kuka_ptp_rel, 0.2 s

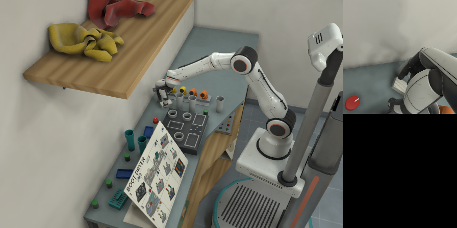R joints -3 33 94 -54 34 62, 764 -17 89, 1 0 -100, 84 -54 0, 36, tips 22 27 176, 22 106 178, 9 62 106, -14 57 94, -30 55 84. Torso joints 494. Base. Camera -84 1137 1283, 42 -61 -67, -84 -55 -2

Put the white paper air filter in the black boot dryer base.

PTP_REL {A1 2.56, A2 -2.09, A3 0.96, A4 2.45, A5 1.96, A6 -0.20}
GRIP(38.7)
SET_thumb({thumb_x 0.0, thumb_y -1.6, thumb_z -0.5})
SET_index({index_x 0.2, index_y 1.8, index_z -1.0})
